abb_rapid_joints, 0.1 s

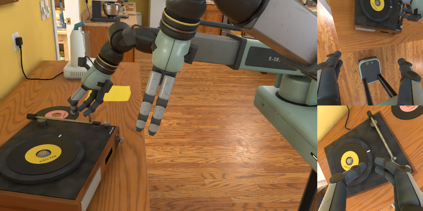R joints -13 98 197 -11 -70 142, 765 -51 178, 49 -8 -87, -55 -81 -23, 20, tips 0 -18 145, 12 19 146, -12 20 146. L joints 9 116 120 18 -106 77, 577 181 314, 19 -28 -94, -20 -95 24, 126, tips 0 75 145, 12 -74 147, -12 -74 147. Torso joints 702. Camera 619 679 532, -9 -90 -42, -100 8 5
T_ROB_R: MoveAbsJ [-13.0,97.9,197.2,-11.5,-70.5,141.5], vmax, fine, tool0;
T_ROB_R: g_MoveTo 20.1;
T_ROB_R: Set_thumb [0.0,-18.0,144.7];
T_ROB_R: Set_index [11.5,18.9,146.2];
T_ROB_R: Set_middle [-11.5,19.6,146.0];
T_ROB_L: MoveAbsJ [9.2,116.2,120.5,18.4,-106.4,77.3], vmax, fine, tool0;
T_ROB_L: g_MoveTo 126.1;
T_ROB_L: Set_thumb [0.0,75.2,145.4];
T_ROB_L: Set_index [11.5,-74.1,146.5];
T_ROB_L: Set_middle [-11.5,-74.1,146.5];
Set_torso [701.6];

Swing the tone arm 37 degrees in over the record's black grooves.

T_ROB_R: MoveAbsJ [-12.6,97.0,157.3,-16.2,-64.4,131.8], vmax, fine, tool0;
T_ROB_R: g_MoveTo 23.5;
T_ROB_R: Set_thumb [0.0,-21.0,145.7];
T_ROB_R: Set_index [11.5,20.0,147.1];
T_ROB_R: Set_middle [-11.5,19.6,146.9];
